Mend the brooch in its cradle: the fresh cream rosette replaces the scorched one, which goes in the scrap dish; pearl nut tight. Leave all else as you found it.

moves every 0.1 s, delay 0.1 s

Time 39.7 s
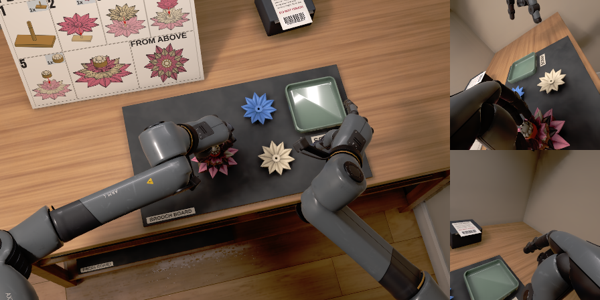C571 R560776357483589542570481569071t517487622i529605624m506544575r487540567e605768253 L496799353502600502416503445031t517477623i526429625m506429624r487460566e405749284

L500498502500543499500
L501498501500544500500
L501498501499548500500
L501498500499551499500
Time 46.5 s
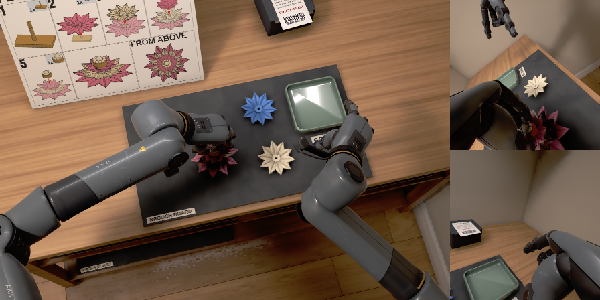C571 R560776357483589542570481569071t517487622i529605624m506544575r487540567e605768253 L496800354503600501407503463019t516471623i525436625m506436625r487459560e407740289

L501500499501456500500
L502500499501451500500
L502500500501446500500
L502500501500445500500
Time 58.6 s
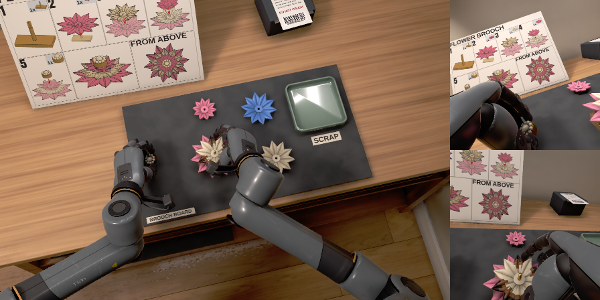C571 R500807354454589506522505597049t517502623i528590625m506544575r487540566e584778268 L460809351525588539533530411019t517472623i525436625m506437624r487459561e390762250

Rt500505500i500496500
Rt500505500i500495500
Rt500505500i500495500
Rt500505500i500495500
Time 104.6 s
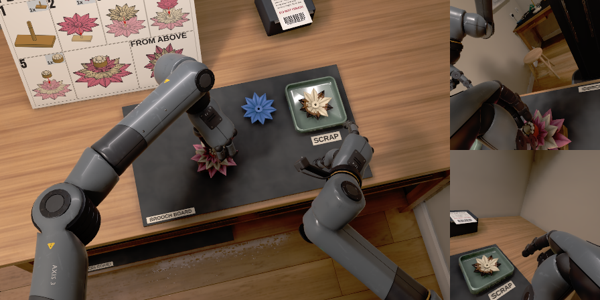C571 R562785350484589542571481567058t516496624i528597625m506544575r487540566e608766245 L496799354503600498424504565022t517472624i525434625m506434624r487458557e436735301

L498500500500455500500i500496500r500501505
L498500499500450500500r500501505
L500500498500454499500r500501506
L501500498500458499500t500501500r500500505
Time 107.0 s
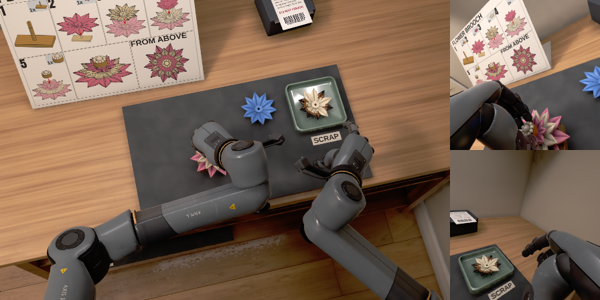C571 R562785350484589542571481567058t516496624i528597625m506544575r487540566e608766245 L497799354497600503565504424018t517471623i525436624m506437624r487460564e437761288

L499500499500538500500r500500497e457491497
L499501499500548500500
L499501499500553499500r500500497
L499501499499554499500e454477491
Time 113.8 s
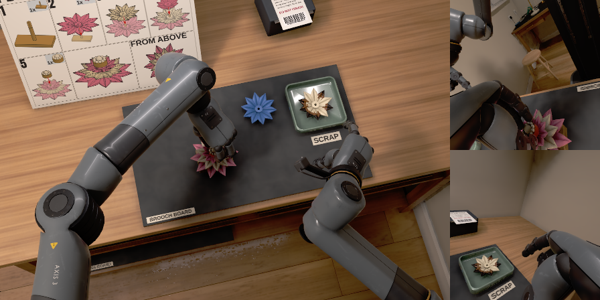C571 R562785350484590542571481567058t516496624i528597625m506544575r487540566e608766245 L496799354503600497428505570018t517471623i525435625m506438624r487459559e438735301

L500500500500473500500t500505500i500495499m500493500r500500502e461504492
L499500499500467499500t500506500r500501504
L499499499500468499500t500498501i500505500m500502501r500501507
L500500499500480499500t500497500i500502500m500501501
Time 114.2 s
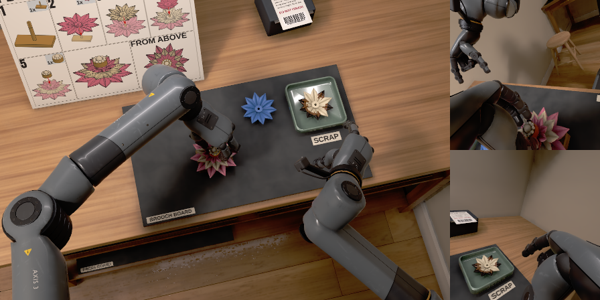C571 R562785350484590542571481568058t516496624i528597625m506544575r487540566e608766245 L496799354503600498407504536029t517476623i526430624m506431624r487459562e424737298

L501502499500493500500t500491498i500505499m500504499r500500501
Lt500497500i500503500m500502500r500500501
Lt500497500i500503500m500502500
L500500500t501492498i500505499m500504499r500500498
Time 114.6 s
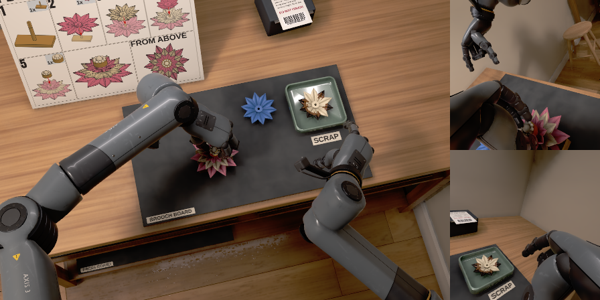C571 R562785350484590542571481567058t516496624i528597625m506544575r487540566e608766245 L496800354503600499403503525020t517471623i525435625m506435624r487460566e418738296

Lt501484495i499507497m500507497
L500501500500503499500r500500497
L500501501500515500500t501488496i499507498r500500497
L501501501500528500500t501491498i500505499m500504499r500500497
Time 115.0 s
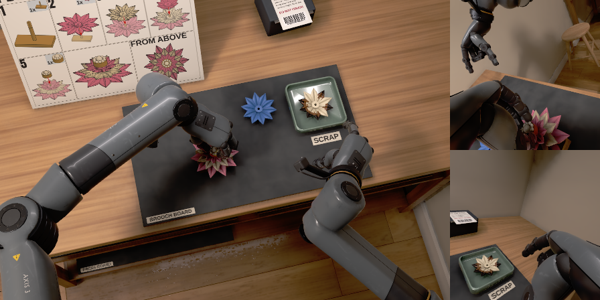C571 R562785350484589542571481567058t516496624i528597625m506544575r487540566e608766245 L496799354504600499405504530015t517468622i525436624m506437623r487460563e419738296

L501501500500533500500t500492498i500506499
L501501500500532500500t499494499i500505499m500503500
L500501499500520500500t499497499i500502499m500500499r500500501
L500501499500508501500t499500500i500500499m500499500
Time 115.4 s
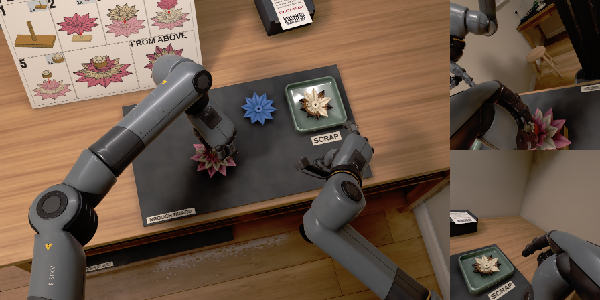C571 R562785350484590542571481567058t516496624i528597625m506544575r487540566e608766245 L496799354504600497427505568015t519469623i525436624m506439623r487460561e435736300

Lt499500500i500499500m500497500
Lt500501499i500498500m500497500
Lt500502499i500497500m500497500
Lt500505500i500495500m500494500r500500501
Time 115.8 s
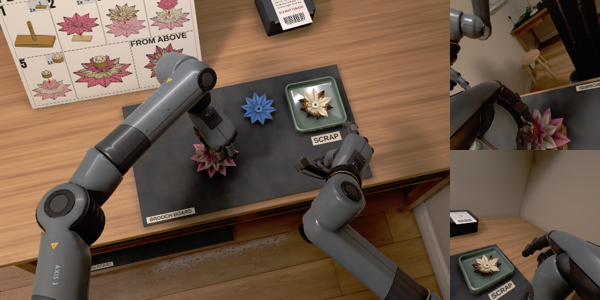C571 R562785350484589542571481567058t516496624i528597625m506544575r487540566e608766245 L496799354503600497429504571019t518470622i525434624m506435623r487460562e438735301

Lt499508501m500494501r500500503
Li500496501m500495501r500500503
L499498500t499505501m500496501r500500503
L500491500t499508501i501492501m500492501r500500502
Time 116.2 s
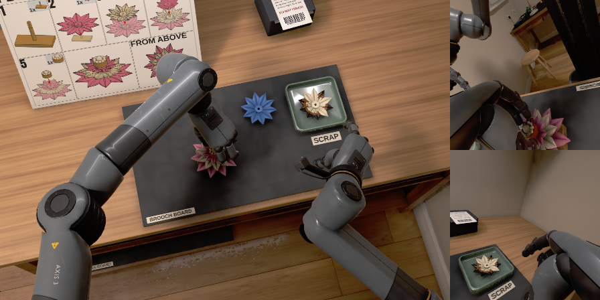C571 R562785350484590542571481567058t516496624i528597625m506544575r487540566e608766245 L496799354503600497429504571032t518477623i526429625m506429624r487460565e438736301

L499482500500499499500t499513500i501488500m500487500e490491502
L494474496502497498500t500517500i502484500m500484500r500500501e471489499
L487471492505494497500t500516500i501485500m500485500
L480475488508491495500
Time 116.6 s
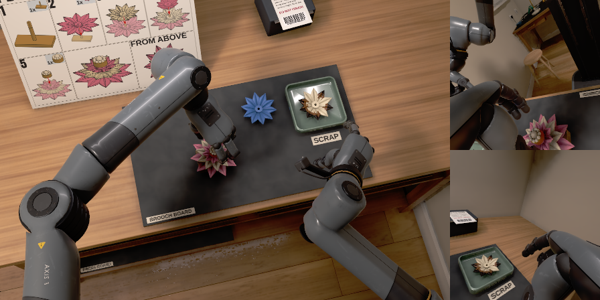C571 R562785350484590542571481567058t516496624i528597625m506544575r487540566e608766245 L495791353504600500427503568061t517492624i527415625m506414625r487460566e432732301

L476482484509489494500
L475485483510488494500
L477486483510488494500
L477486483510488494500
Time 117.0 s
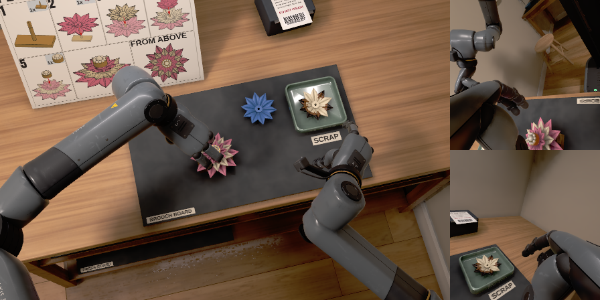C571 R562785350484590542571481568058t516496624i528597625m506544575r487540566e608766245 L484783347511598517416500555075t517500624i528408625m506408625r487460567e406732291

L477487483509489494500
L478487484509489494500e465490464
L480489487508490495500
L485492490506493496500
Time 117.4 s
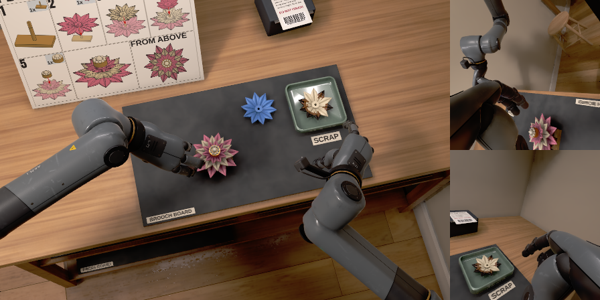C571 R562785350484589542571481568058t516496624i528597625m506544575r487540566e608766245 L474776340515593533408501539076t517500624i528408625m506408625r487460567e387729275

L491495494504496497500
L497498497
L500499499
L500500500500500500500
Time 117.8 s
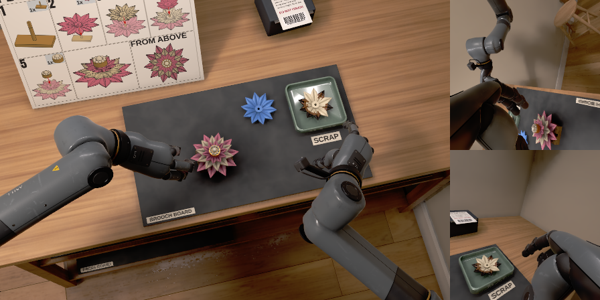C571 R562785350484590542571481567058t516496624i528597625m506544575r487540566e608766245 L471775338516591539406502534076t517500624i528408625m506408625r487460567e381726267

hold
hold
hold
hold
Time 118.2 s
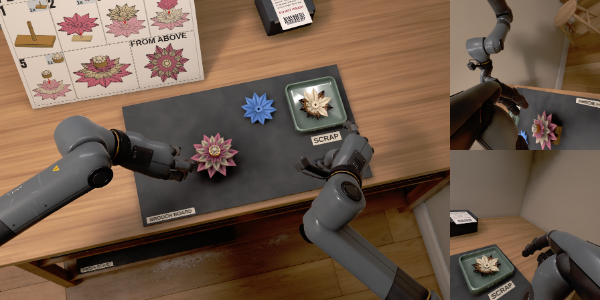C571 R562785350484590542571481567058t516496624i528597625m506544575r487540566e608766245 L471775338516591539406502534076t517500624i528408625m506408625r487460567e381726267

hold
hold
hold
hold
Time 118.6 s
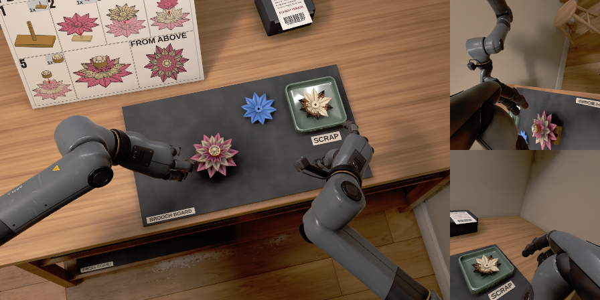C571 R562785350484590542571481567058t516496624i528597625m506544575r487540566e608766245 L471775338516591539406502534076t517500624i528408625m506408625r487460567e381726267

done
